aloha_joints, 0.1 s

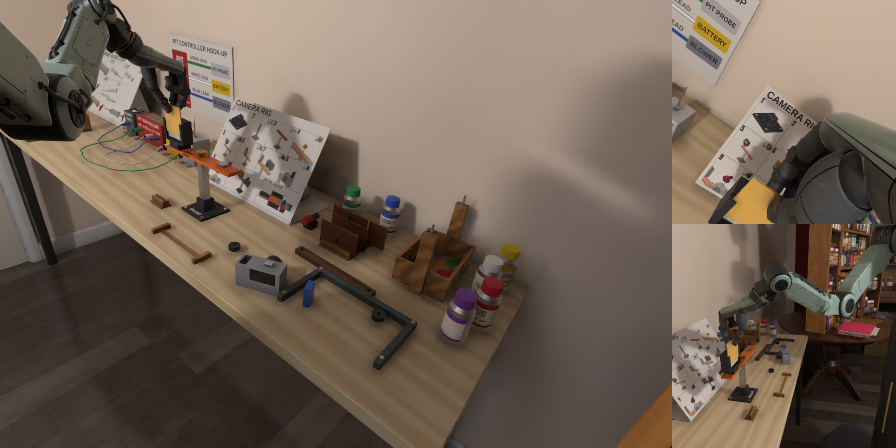R joints -94 45 71 -36 -87 47, 142 750 1086, 13 9 -99, 76 63 16, 0, tips 19 45 149, 31 62 150, 8 63 150, -13 52 67. Torso joints 719. Base. Camera 405 -323 1354, 18 85 -50, 98 -15 11
[-1.646, 0.792, 1.242, -0.634, -1.516, 0.813, 0.00, 0.019, 0.045, 0.149, 0.031, 0.062, 0.150, 0.008, 0.063, 0.150, -0.013, 0.052, 0.067, 0.719, 0.000, 0.000, 0.000]

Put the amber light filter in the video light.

[-1.646, 0.778, 1.224, -0.635, -1.488, 0.833, 0.00, 0.021, 0.056, 0.145, 0.030, 0.057, 0.148, 0.008, 0.059, 0.148, -0.013, 0.052, 0.067, 0.719, 0.000, 0.000, 0.000]
